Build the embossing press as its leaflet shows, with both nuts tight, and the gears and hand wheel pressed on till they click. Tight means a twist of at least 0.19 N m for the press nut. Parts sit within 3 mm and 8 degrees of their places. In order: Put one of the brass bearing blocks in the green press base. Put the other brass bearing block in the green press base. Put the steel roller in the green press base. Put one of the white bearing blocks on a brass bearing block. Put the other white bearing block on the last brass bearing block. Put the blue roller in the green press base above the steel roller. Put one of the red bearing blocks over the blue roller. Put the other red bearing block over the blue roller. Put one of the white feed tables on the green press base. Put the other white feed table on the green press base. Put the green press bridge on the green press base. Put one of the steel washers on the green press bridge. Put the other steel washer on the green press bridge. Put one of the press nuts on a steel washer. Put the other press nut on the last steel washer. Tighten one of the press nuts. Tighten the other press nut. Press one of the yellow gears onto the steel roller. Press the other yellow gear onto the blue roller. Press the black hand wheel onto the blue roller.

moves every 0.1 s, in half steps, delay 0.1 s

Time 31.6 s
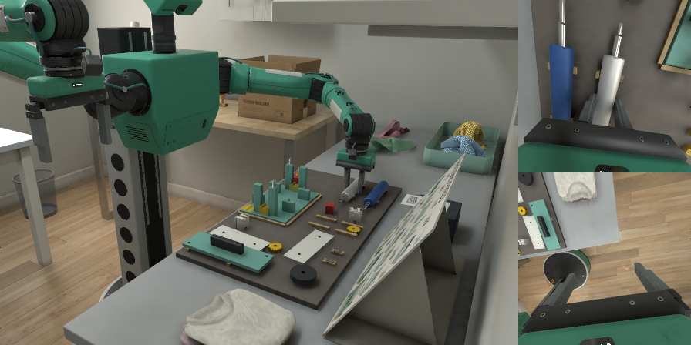C521 R423557421499600500449500414110e341507464 L579632554501600501414501551032e562565645

L496424500
L478396491
L452394484e503452489
L422402471e503454476
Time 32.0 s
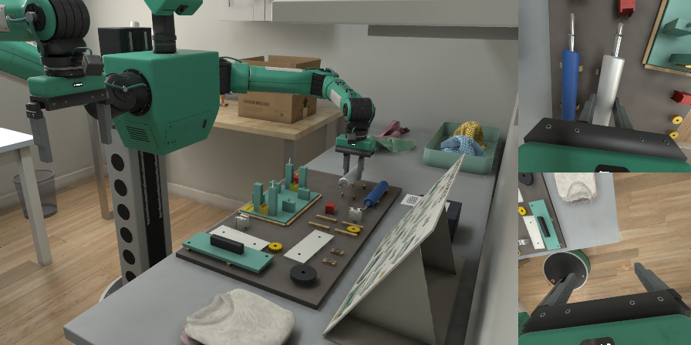C521 R423557421499600500449500414110e341507464 L574615552501600501414501551032e563558645

L397412461e502464461
L382428455e500468448
L378434455499500503500e498468440
L371446454e496472430
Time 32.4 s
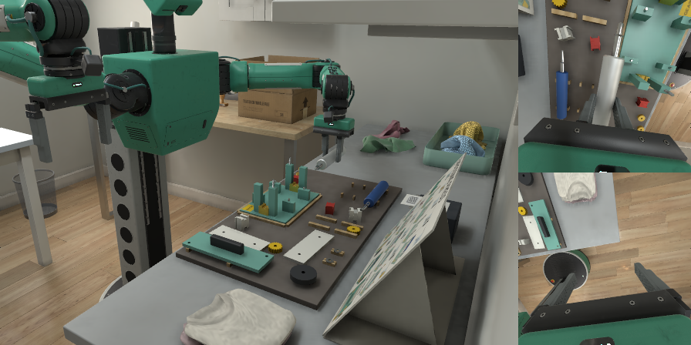C521 R423557421499600500449500414110e341507464 L555602544501600500414501551032e563552638

L368454453
L371478454
L379504457
L415550470
